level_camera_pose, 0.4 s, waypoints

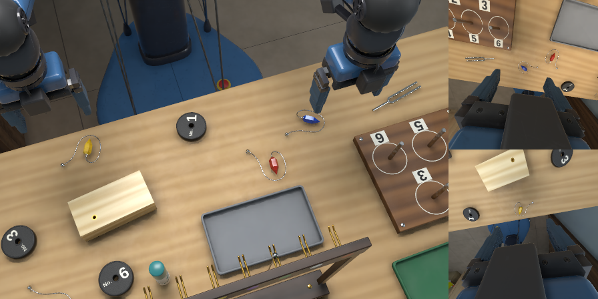R -278 700 371, 0 100 0, -95 0 -31, 94. L 198 700 406, 0 100 0, -95 0 -31, 94. Base. Camera 883, 0 92 40, 100 0 0
R431675343500600500405500469094 L549675352500600500405500469094 B500500500

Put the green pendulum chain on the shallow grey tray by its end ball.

R431675342500600500405500469094 L550675351500600500405500469094 B545500500
